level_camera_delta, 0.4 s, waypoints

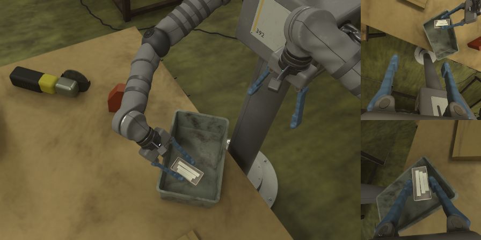R 91 1026 564, 69 70 -18, -53 32 -78, 46. L 295 706 579, 0 100 0, -68 0 73, 124. Camera 1898, 6 80 59, 100 -8 0

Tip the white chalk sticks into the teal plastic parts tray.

R514499505505495499499 L500500500
